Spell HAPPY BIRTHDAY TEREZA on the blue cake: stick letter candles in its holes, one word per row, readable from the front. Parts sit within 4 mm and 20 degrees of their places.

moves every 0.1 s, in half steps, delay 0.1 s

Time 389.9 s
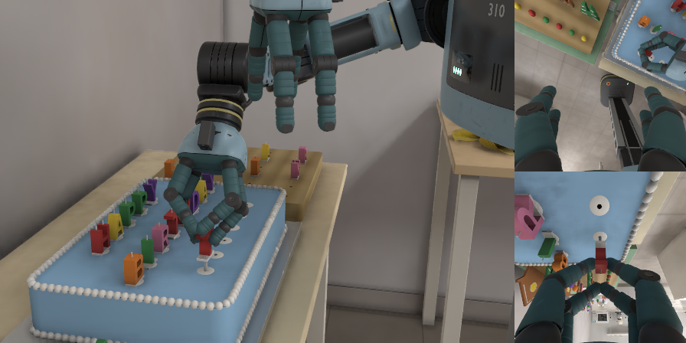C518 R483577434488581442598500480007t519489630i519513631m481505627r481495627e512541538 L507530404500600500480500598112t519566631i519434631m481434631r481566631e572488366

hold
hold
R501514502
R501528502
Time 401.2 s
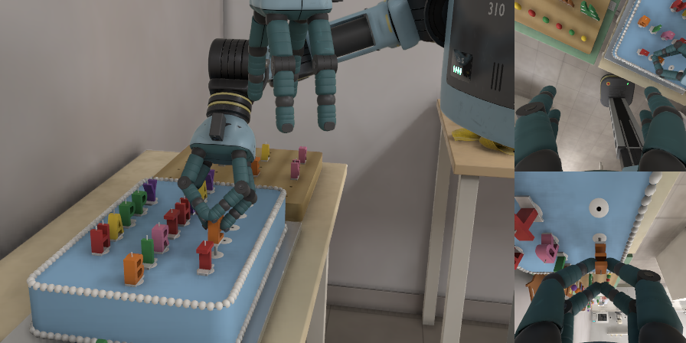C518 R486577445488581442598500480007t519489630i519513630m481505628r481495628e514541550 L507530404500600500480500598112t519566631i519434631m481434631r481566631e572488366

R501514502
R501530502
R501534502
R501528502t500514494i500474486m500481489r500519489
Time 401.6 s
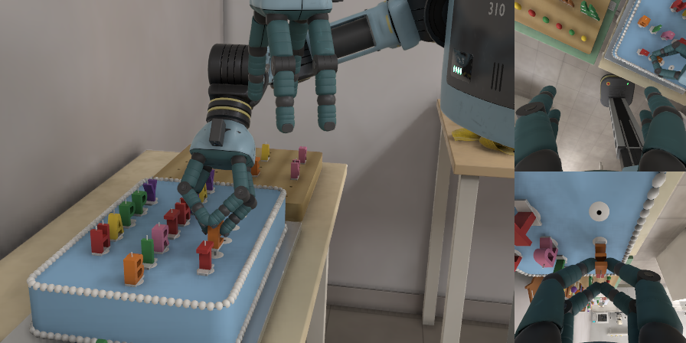C518 R485579445488581442598500480007t519489630i519513630m481505628r481495628e514542550 L507530404500600500480500598112t519566631i519434631m481434631r481566631e572488366

R503514501t500505498i500491496m500493497r500507497
R503502501t500499500i500501500m500501500r500499500
Rt500497500i500503500m500503500r500497500
R503496501t500496500i500505500m500505500r500496500
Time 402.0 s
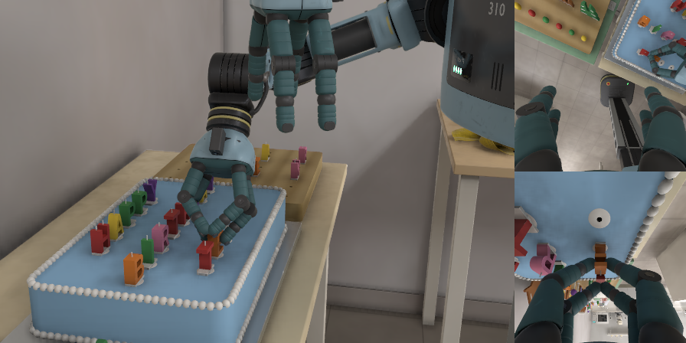C518 R485582445488581442598500480010t519487630i519514631m481507629r481494629e514543550 L507530404500600500480500598112t519566631i519434631m481434631r481566631e572488366

R503474501
R504450507i500502500
R510434536t500498500i500501500m500505501r500494501
R520436572t500498501i500501500m500506502r500492502
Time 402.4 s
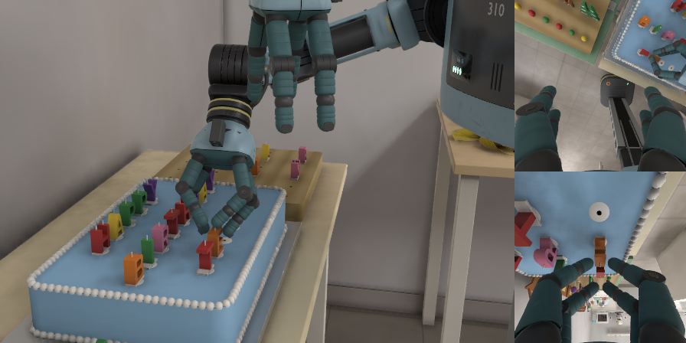C518 R486577446488581442598500480018t519484630i519518631m481511629r481490629e514542550 L507530404500600500480500598112t519566631i519434631m481434631r481566631e572488366

R528454606t500498501m500507502r500492502
R535474628
R537492641
R539500644t500499500
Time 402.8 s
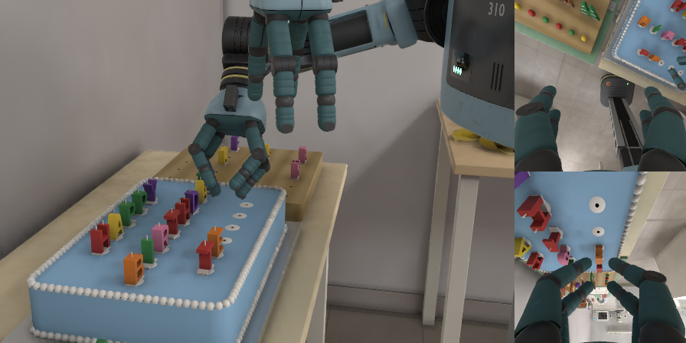C518 R490570462487581442598500479021t519482631i519519631m481517630r481483630e517539564 L507530404500600500480500598112t519566631i519434631m481434631r481566631e572488366

R540504646r500498500
R541506643
R541506643
R539504644
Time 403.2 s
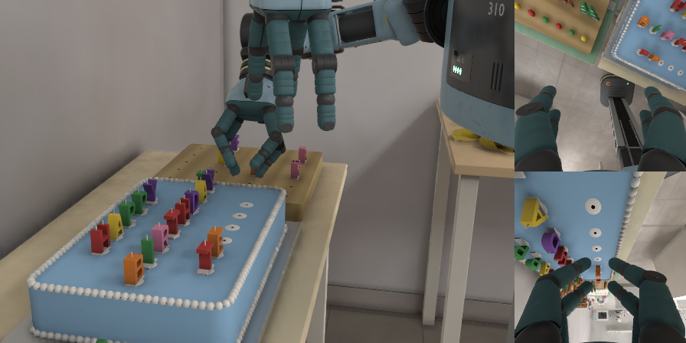C518 R496571485487580442598500479021t519481631i519519631m481518631r481481631e531534585 L507530404500600500480500598112t519566631i519434631m481434631r481566631e572488366

R539504644
R539506644
R541504643
R539504644e635404531
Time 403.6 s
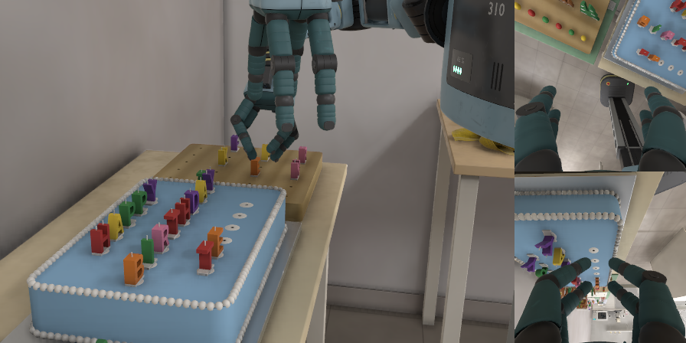C518 R503572508488581442598500479022t519481631i519519631m481518631r481481631e552521600 L507530404500600500480500598112t519566631i519434631m481434631r481566631e572488366

R539504644e633416516
R539504644
R539504644
R539504644
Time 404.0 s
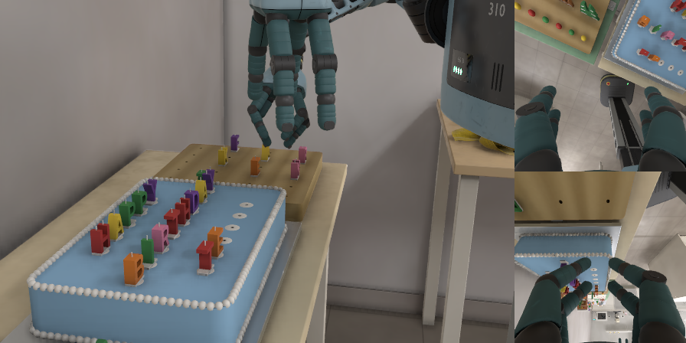C518 R509573531488581442598500480022t519481631i519519631m481518631r481481631e574506604 L507530404500600500480500598112t519566631i519434631m481434631r481566631e572488366

R538504645
R539504644
R539508644e564494485
R540514641
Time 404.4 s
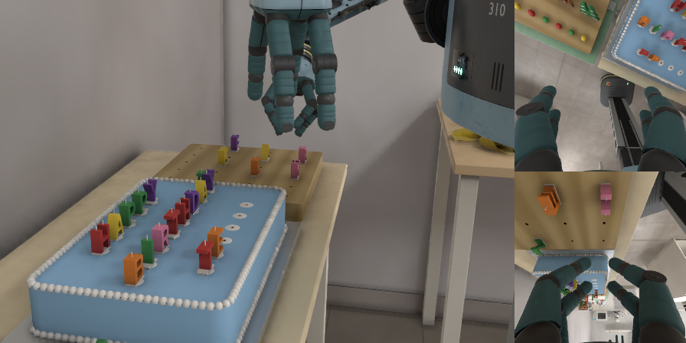C518 R515573555488580442598500479022t519481631i519519631m481518631r481481631e590500602 L507530404500600500480500598112t519566631i519434631m481434631r481566631e572488366

R539526635
R536536627
R529546608
R523550586
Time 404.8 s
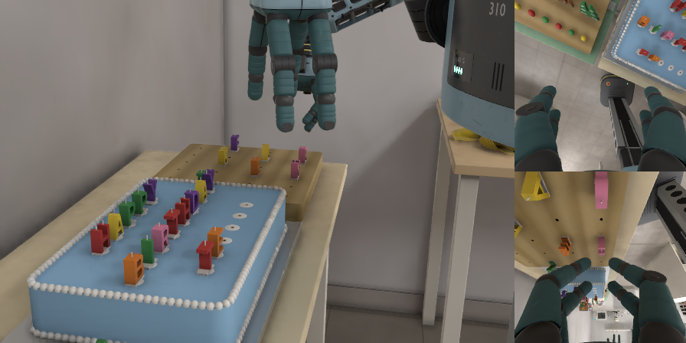C518 R521577576488580442598500479022t519481631i519519631m481518631r481481631e597500600 L507530404500600500480500598112t519566631i519434631m481434631r481566631e572488366

R518548561
R515538540
R509524523
R506510510
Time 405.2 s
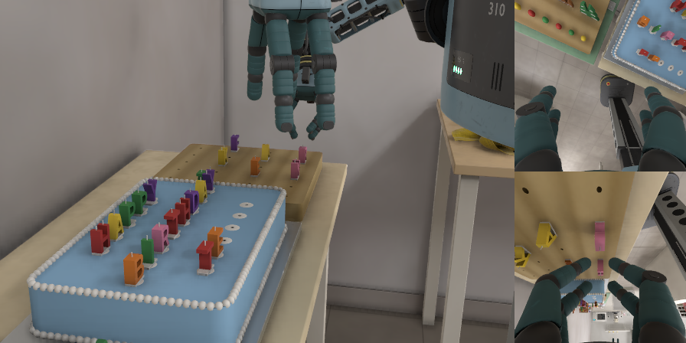C518 R524585586488580442598500480022t519481631i519519631m481518631r481481631e595503601 L507530404500600500480500598112t519566631i519434631m481434631r481566631e572488366

hold
hold
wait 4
R502498496
hold
